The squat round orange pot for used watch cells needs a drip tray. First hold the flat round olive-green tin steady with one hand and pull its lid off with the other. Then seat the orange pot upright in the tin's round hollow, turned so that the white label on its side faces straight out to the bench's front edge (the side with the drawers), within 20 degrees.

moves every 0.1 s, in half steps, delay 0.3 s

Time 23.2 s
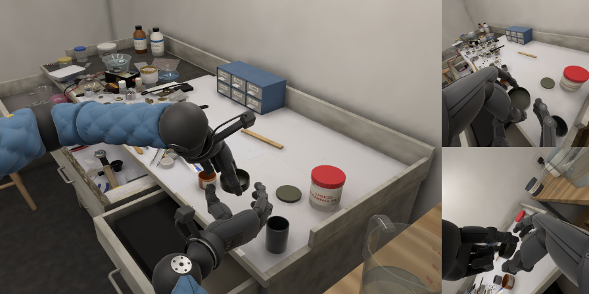C531 R506615390492500600599513508072t517502624i528591625m506590624r483591621e511622271 L504611397542591504521495402034t516488624i527420625m506455564r486457557e418583399

R506498420 L512540550
R504498434 L513560540
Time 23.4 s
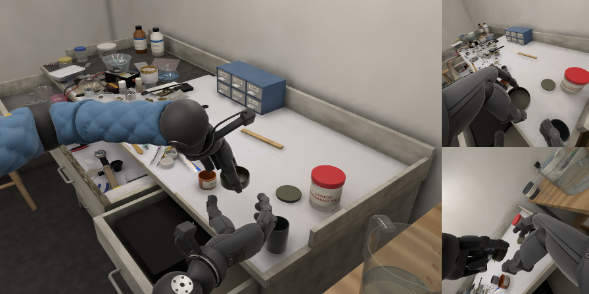C531 R507614378492500600599513508072t517502624i528591625m506590624r483591621e516629259 L505611401542591504521495402034t516488624i527420625m506455564r486457557e416582399

R502500452 L509574525
R500498470 L504576513e509530491
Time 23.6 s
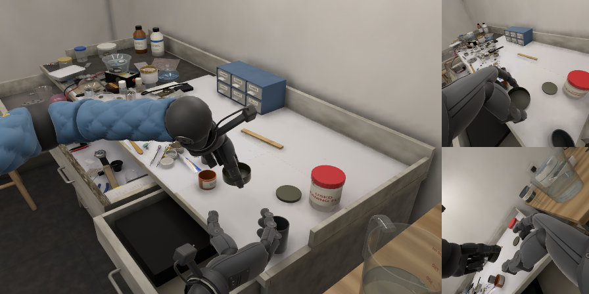C531 R507615370492500600599514508072t517502624i528591625m506590624r483591621e516632254 L506613406542591504521494402034t516488624i527420625m506455564r486457557e415582399

R498498486 L500568504e509524493
L498556502
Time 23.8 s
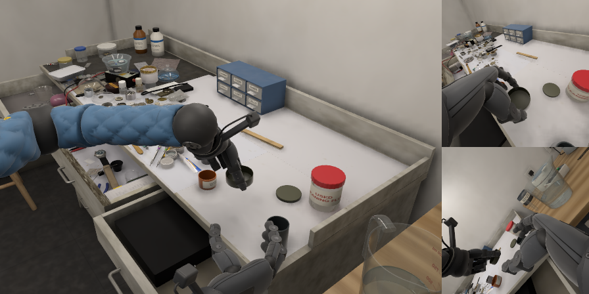C531 R508615361492500600599513508072t517502624i528591625m506590624r483591621e517635245 L508621412541591504521494402034t516488624i527420625m506455564r486457557e415587398

L498542500
R498498500 L498526500
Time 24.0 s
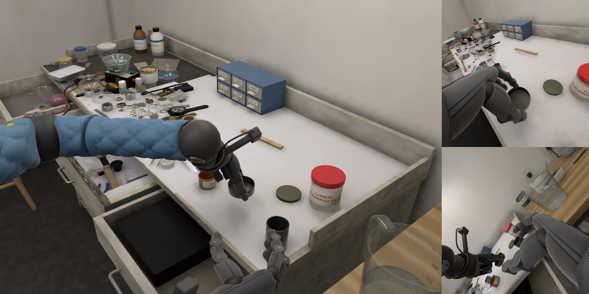C531 R508615359492500600599513508072t517502624i528591625m506590624r483591621e518635244 L509628412541591504521494402034t516488624i527420625m506455564r486457557e415588398

L496516500
L496510500t502488499i499512499
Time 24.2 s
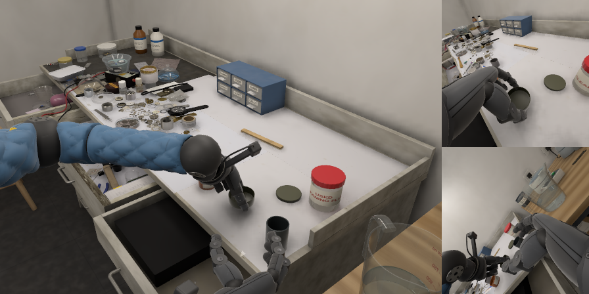C531 R508615358492500600599513508072t517502624i528591625m506590624r483591621e518635244 L509635413542591504521495402034t516488624i527420625m506455564r486457557e415591397

Lt501496500i500504500
Lt500501500i500499500
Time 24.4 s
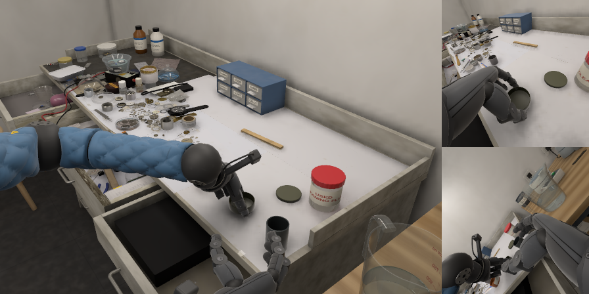C531 R508615358492500600599513508072t517502624i528591625m506590624r483591621e518635244 L509638413542591504521495402034t516488624i527420625m506455564r486457557e415592397

Li500499500
Lt500502500i500499500
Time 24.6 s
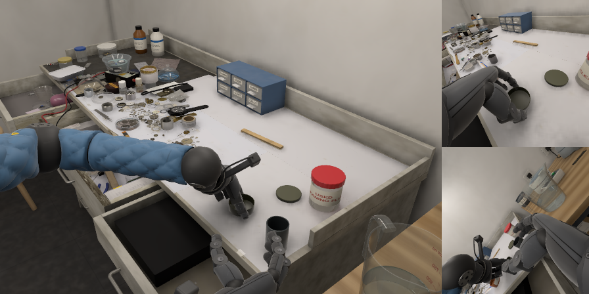C531 R508615358492500600599513508072t517502624i528591625m506590624r483591621e518635244 L509639413542591504521495402035t517488624i527420625m506455564r486457557e415593397

L498500500t500502500i500498500
Lt500506500i501495500m500500502r500501502
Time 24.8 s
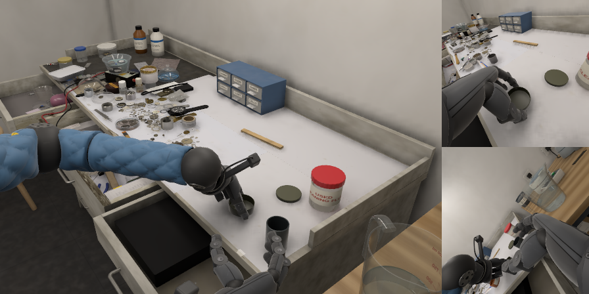C531 R508615358492500600599513508072t517502624i528591625m506590624r483591621e518635243 L509639413542591504521495402037t517490624i527418625m506455564r486457557e415593397

Lt500507500i501493500m500501505r500501505
Lm500500506r500502506
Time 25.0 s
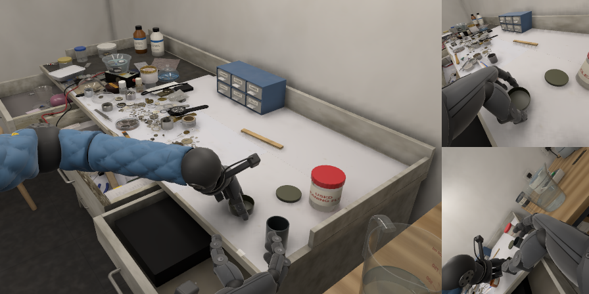C531 R508615358492500600599513508072t517502624i528591625m506590624r483591621e518635243 L509640413542591504521495402039t517491624i527417625m506455564r486457557e415593397

Lm500500506r500502506
Lm500500506r500501505
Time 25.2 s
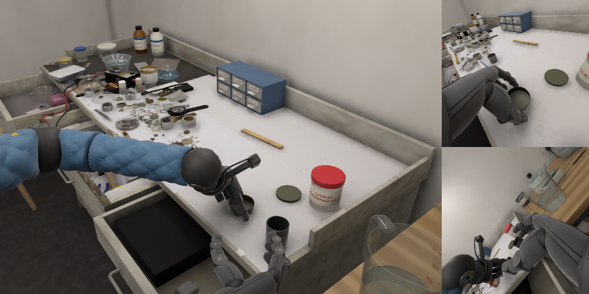C531 R508615358492500600599513508072t517502624i528591625m506590624r483591621e518635243 L509640413542591504521495402043t517494624i527414625m506455565r487458558e415593397

hold
hold
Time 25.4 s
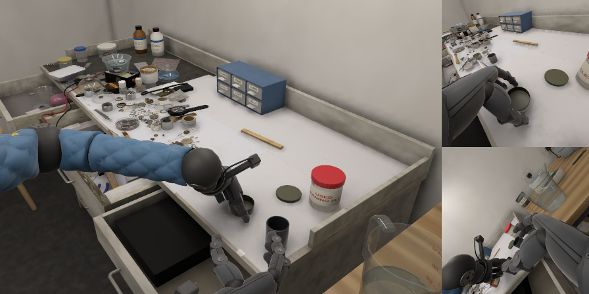C531 R508615358492500600599513508072t517502624i528591625m506590624r483591621e518635244 L509640413542591504521495402048t517497624i527411625m506456569r487459562e415593397

L496484501500494500500t500497500i499504500m500500501r500500501
L494468503500488500500
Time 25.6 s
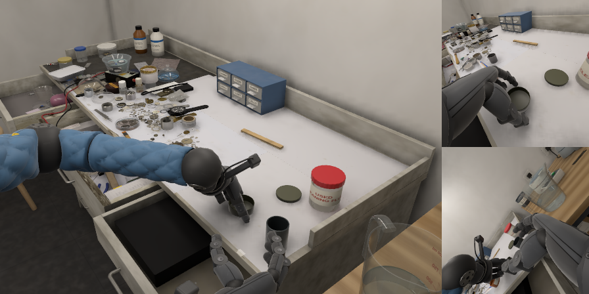C531 R508615358492500600599513508072t517502624i528591625m506590624r483591621e518635244 L509640413542591504521495402049t516498624i527410625m506456573r487460565e415593397

L489468507500480500500t500497500
L484474512500472500500t501500500i500502500
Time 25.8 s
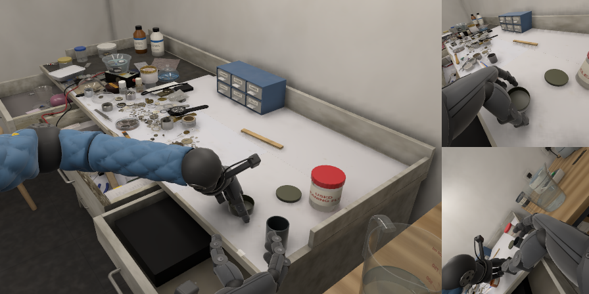C531 R508615358492500600599513508072t517502624i528591625m506590624r483591621e518635244 L509639413542591504522495403048t516498624i527410625m506456574r487460566e415593397

L482480518500468500500t500495500i499507500m500500499r500500499
L479484520500466500500t500501500i500501500m500500501r500500501e529494495
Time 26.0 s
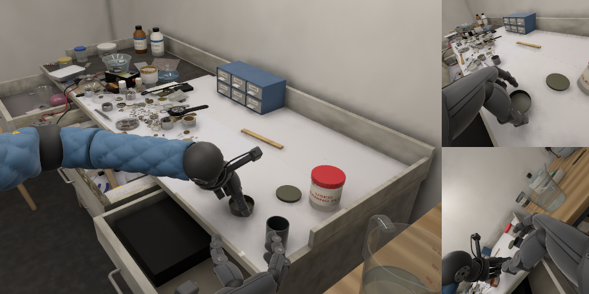C531 R508615358492500600599513508072t517502624i528591625m506590624r483591621e518635244 L508635413541591507528495404045t517496624i527414625m506456574r487460566e416592397

L477488519500466500500t500496500i500503500m500500499r500500499
L477488519500468500500t500500499i500496500m500500501r500500501
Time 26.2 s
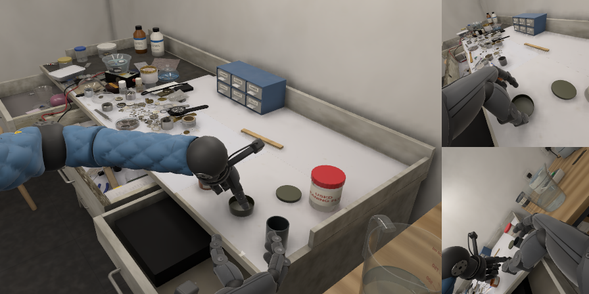C531 R508615358492500600599513508072t517502624i528591625m506590624r483591621e518635244 L506633415540591512539495408044t517495624i527415625m506456574r487460566e418592396

L477490519500468500500
L479490522500466500500t500501500
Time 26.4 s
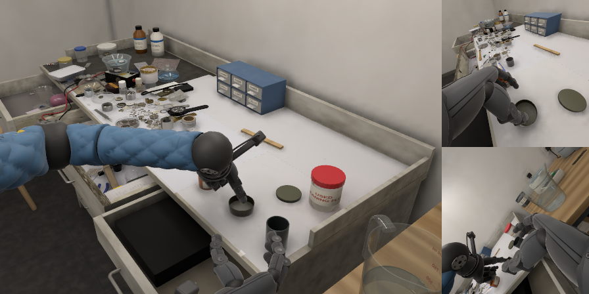C531 R508614358492500600599513508072t517502624i528591625m506590624r483591621e518635243 L504631418538591518553494416041t517494624i527417625m506456575r487460567e420591396

L479492522500466500500
L477492519500468500500
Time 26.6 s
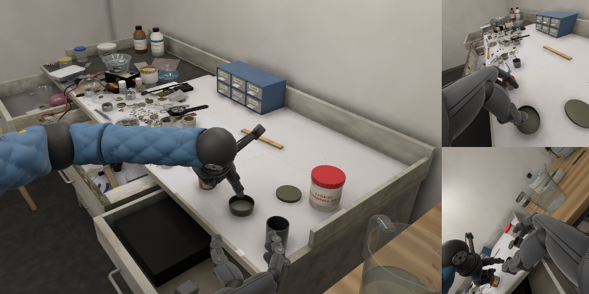C531 R508615358492500600599513508072t517502624i528591625m506590624r483591621e518635243 L502630420536591521561494421040t517492623i527416625m506456575r487460567e421591396

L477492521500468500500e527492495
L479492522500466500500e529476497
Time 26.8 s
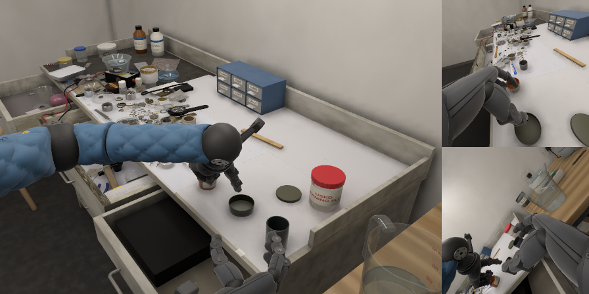C531 R508615358492500600599513508072t517502624i528591625m506590624r483591621e518635243 L500629422533591526571494430042t517493623i527414625m506456575r487460567e423591395

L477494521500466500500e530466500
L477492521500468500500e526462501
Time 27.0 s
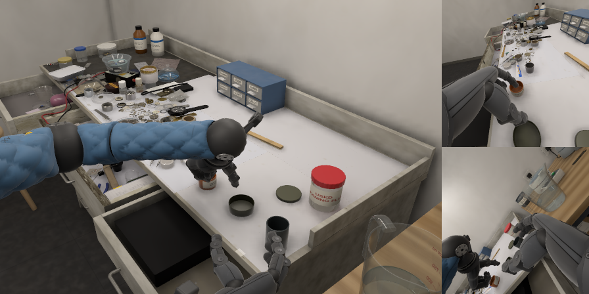C531 R508615358492500600599513508072t517502624i528591625m506590624r483591621e518635243 L497628426529591531581494442042t517493624i527414625m506456575r487460567e426590395

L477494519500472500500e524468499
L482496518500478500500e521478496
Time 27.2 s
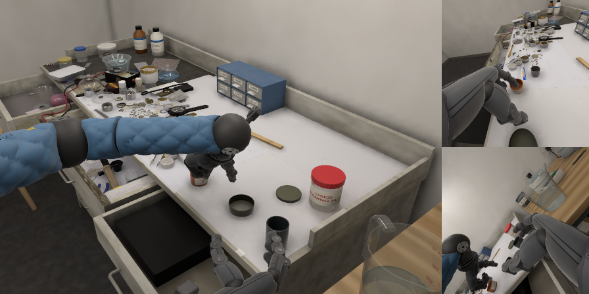C531 R508614358492500600599513508072t517502624i528591625m506590624r483591621e518635243 L495628427525591533587494450042t517493624i527414625m506456575r487460567e427589395

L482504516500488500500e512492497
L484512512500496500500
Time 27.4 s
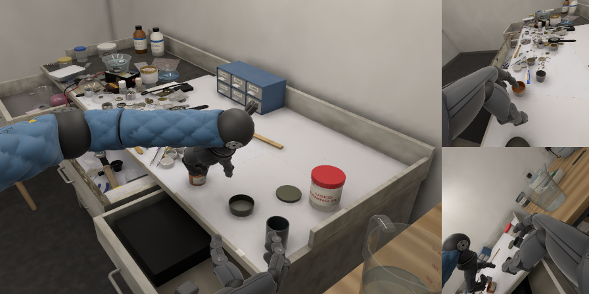C531 R508615358492500600599513508072t517502624i528591625m506590624r483591621e518635243 L493627430521591536592494461042t517493624i527414625m506456575r487460567e429584396

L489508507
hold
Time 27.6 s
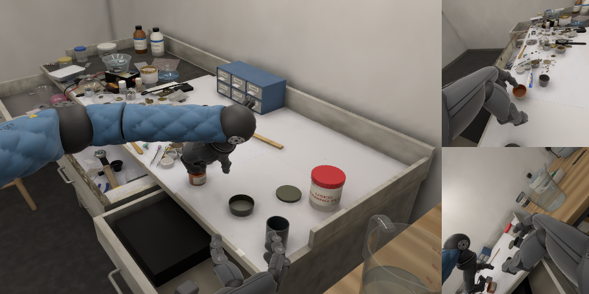C531 R508615358492500600599513508072t517502624i528591625m506590624r483591621e518635243 L491627432518591538595494468042t517493624i527414625m506456575r487460567e430582396

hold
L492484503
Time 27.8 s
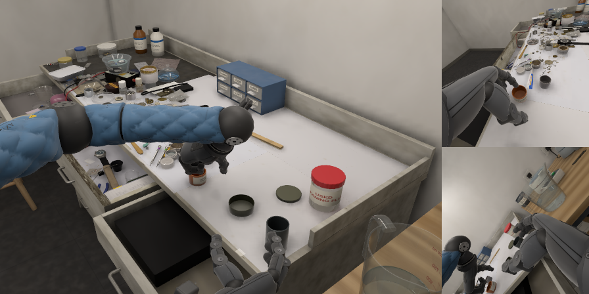C531 R508615358492500600599513508072t517502624i528591625m506590624r483591621e518635243 L490629433518591538595494469042t517493624i527414625m506456575r487460567e429582396

L485472510
L476484517
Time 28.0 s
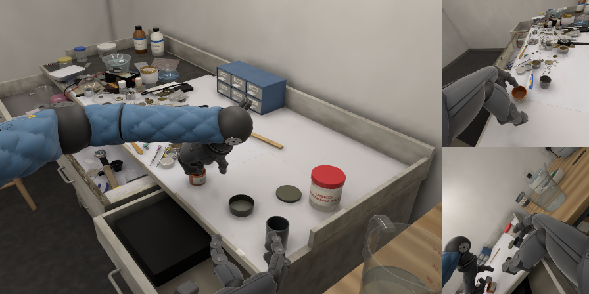C531 R508615358492500600599513508072t517502624i528591625m506590624r483591621e518635243 L490629433518591538595494469042t517493624i527414625m506456575r487460567e428582396

L469506520
L474518515
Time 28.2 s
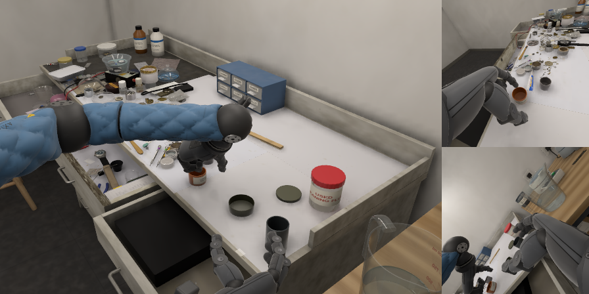C531 R508615358492500600599513508072t517502624i528591625m506590624r483591621e518635243 L489626434518591538595495469042t517493624i527414625m506456575r487460567e427581397

L485516508
L492510503
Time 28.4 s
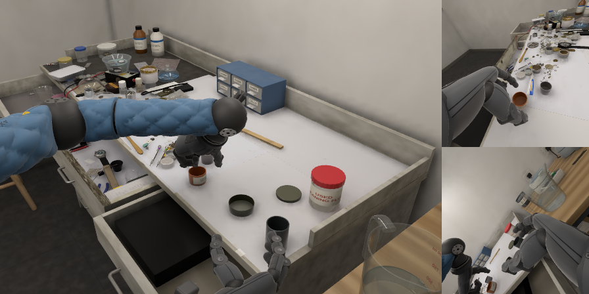C531 R508615358492500600599513508072t517502624i528591625m506590624r483591621e518635243 L485626437518591538595494469042t517493624i527414625m506456575r487460567e424581398

L496504500
hold
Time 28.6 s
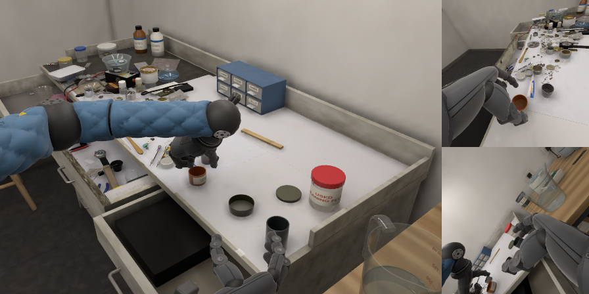C531 R508615358492500600599513508072t517502624i528591625m506590624r483591621e518635243 L484628438518591538595494469042t517493624i527414625m506456575r487460567e423581398

hold
L496510500
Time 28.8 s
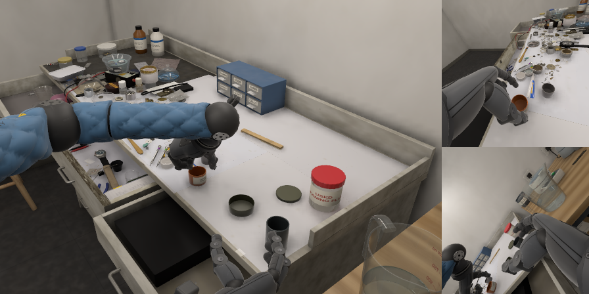C531 R508615358492500600599513508072t517502624i528591625m506590624r483591621e518635243 L484629438518591538595495469042t517493624i527414625m506456575r487460567e423582398

L496520500
L498524500
L498524500
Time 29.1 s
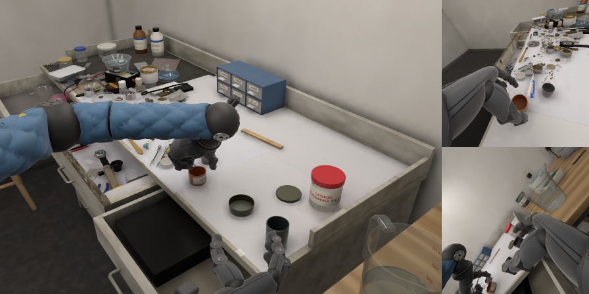C531 R508615358492500600599513508072t517502624i528591625m506590624r483591621e518635243 L484629438518591538595494469042t517493624i527414625m506456575r487460567e423582398

L496520500
L496512500
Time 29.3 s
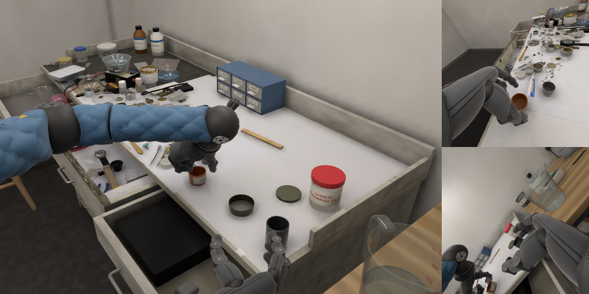C531 R508615358492500600599513508072t517502624i528591625m506590624r483591621e518635243 L484631438518591538595494469042t517493624i527414625m506456575r487460567e423583397

hold
hold
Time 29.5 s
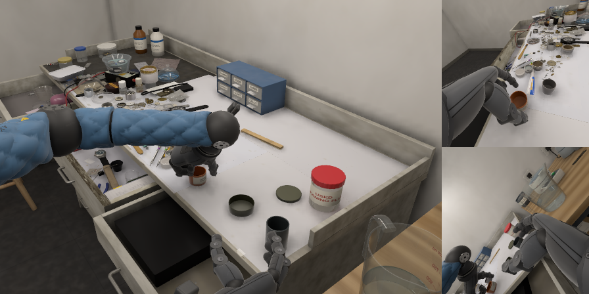C531 R508615358492500600599513508072t517502624i528591625m506590624r483591621e518635243 L484634438518591538595495469042t517493624i527414625m506456575r487460567e423584397

hold
L494500499
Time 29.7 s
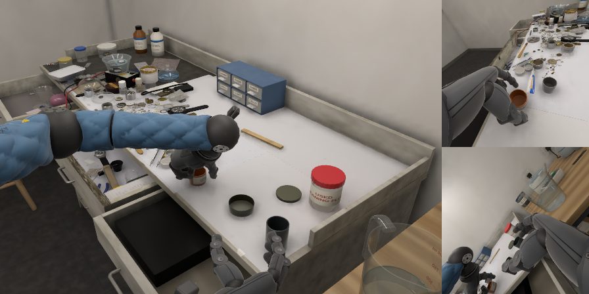C531 R508615358492500600599513508072t517502624i528591625m506590624r483591621e518635243 L484636438518591538595495469042t517493624i527414625m506456575r487460567e423585397

Lt500498500i500503500
L494498499t500493500i499508500
Lt500489500i499512500
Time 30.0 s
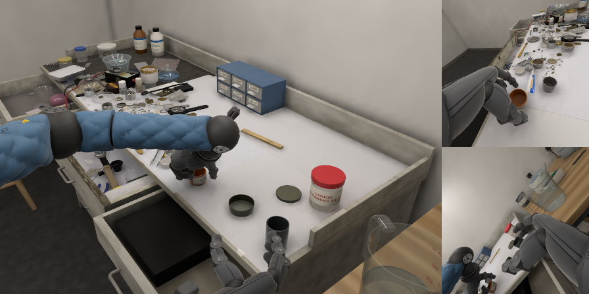C531 R508615358492500600599513508072t517502624i528591625m506590624r483591621e518635243 L484636438518591538595495469042t517493624i527414625m506456575r487460567e423585397

Lt500490500i499512500
Lt500492500i499511500
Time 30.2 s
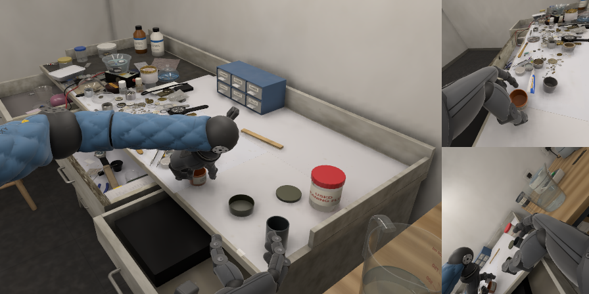C531 R508615358492500600599513508072t517502624i528591625m506590624r483591621e518635243 L484636438518591538595494469040t517492624i527416625m506456575r487460567e423585397

Lt500497500i500502500
Lt501501500i500503499m500500499r500500499
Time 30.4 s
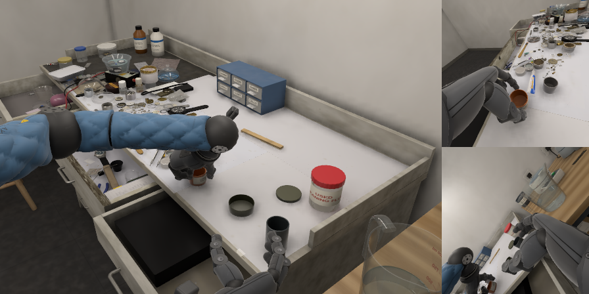C531 R508615358492500600599513508072t517502624i528591625m506590624r483591621e518635243 L483636438518591538595494469027t517484624i526426625m506456575r487460567e423585397

Lt501496499i500507498m500500497r500500497
L498498498t501493499i499510498
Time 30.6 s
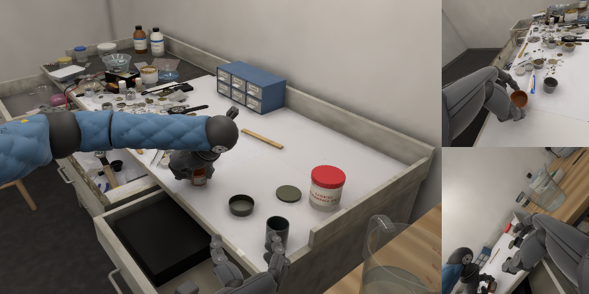C531 R508615358492500600599513508072t517502624i528591625m506590624r483591621e518635243 L483636438518591538595494469025t517483624i526428625m506456575r487460567e423585397

L503486494500502500500t500491499m500500497r500500497e516490498
L505474491500504500500t501488498i499510498m500500497r500500497
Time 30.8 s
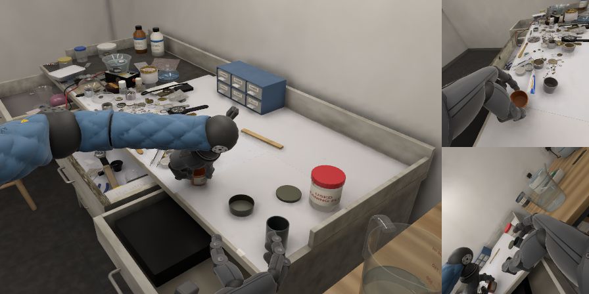C531 R508615358492500600599513508072t517502624i528591625m506590624r483591621e518635243 L484636438518591538595494469026t517484624i526428625m506456575r487460567e423585397

L505476491500514500500i499511498m500500497r500500497
L505486491500524500500m500500497r500500497
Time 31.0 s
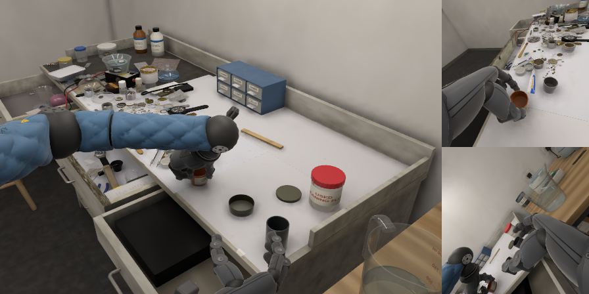C531 R508615358492500600599513508072t517502624i528591625m506590624r483591621e518635243 L484635437518591538595495469025t517484624i526429625m506456572r487460564e423585397

L507490493500530498500m500500497r500500497
L507490491500534500500
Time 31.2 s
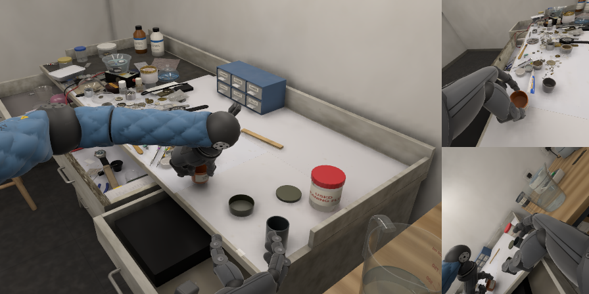C531 R508615358492500600599513508072t517502624i528591625m506590624r483591621e518635243 L485632436519591537594495466025t516483623i526429625m506456570r487460562e423583397

L507490489500536500500t502490499m500500497r500499497
L509490489500534498500
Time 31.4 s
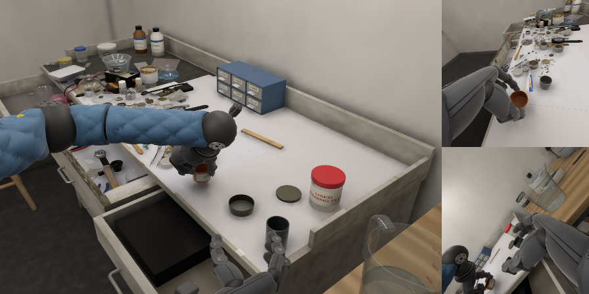C531 R508615358492500600599513508072t517502624i528591625m506590624r483591621e518635243 L486631435523591535590495456024t516483623i526429625m506456569r487460561e421582398

L509492489498534500500m500500497
L509494489498536500500t502489499m500499498r500499499e483488504
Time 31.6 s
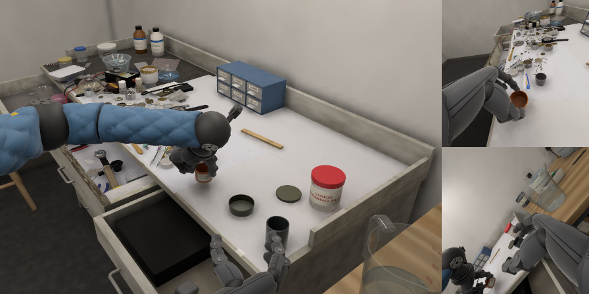C531 R508615358492500600599513508072t517502624i528591625m506590624r483591621e518635243 L487630434527591532583495444024t516483623i526429625m506456567r487460559e418582399

L507494491500534498500
L507494491500534498500
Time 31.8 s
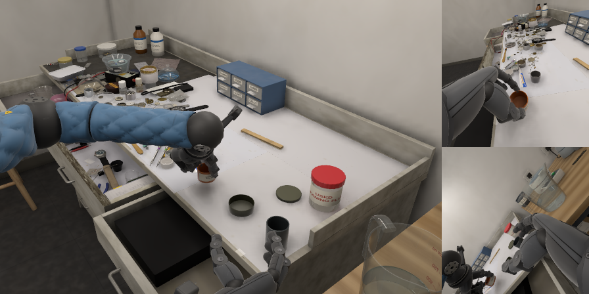C531 R508615358492500600599513508072t517502624i528591625m506590624r483591621e518635243 L489629433531591528575495434025t516484623i526429625m506456565r487459557e415581399

L509494489500534500500
L509494489500534500500
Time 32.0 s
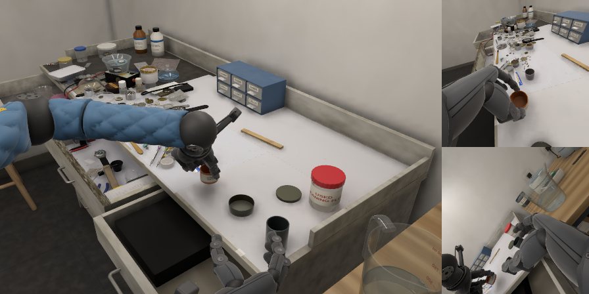C531 R508615358492500600599513508072t517502624i528591625m506590624r483591621e518635243 L490629431535591523565494424025t516484623i526430625m506455564r487458557e412580400

L511494489500536500500
L509496489498536500500
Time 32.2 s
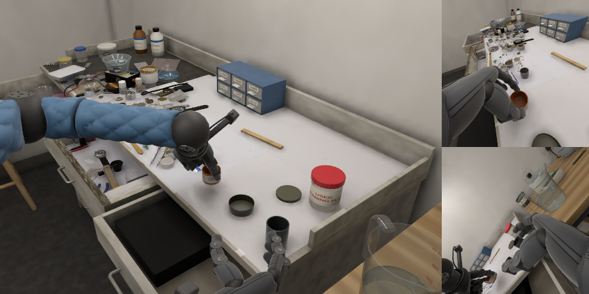C531 R508615358492500600599513508072t517502624i528591625m506590624r483591621e518635243 L492628430538591518554494416025t516484623i526430625m506455564r487458557e409579400

L509496489498534498500
L511496489500534498500
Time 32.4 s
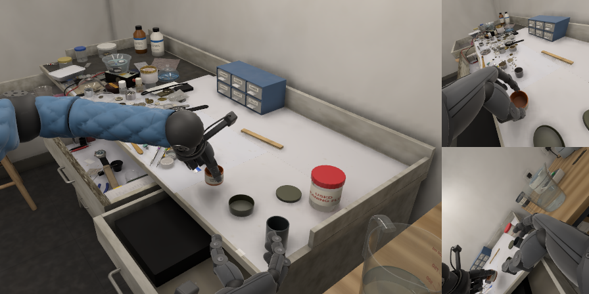C531 R508615358492500600599513508072t517502624i528591625m506590624r483591621e518635243 L493628429540591513542495410025t516484624i526430625m506455564r487458557e406578401

L511496489500534500500
L509498489500534500500e492492501
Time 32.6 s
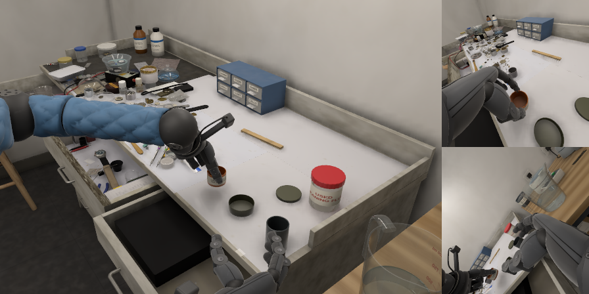C531 R508615358492500600599513508072t517502624i528591625m506590624r483591621e518635243 L495627427541591507530494405025t516484624i526430625m506455563r487458557e403578401

L509498489500534498500
L511496491498534498500
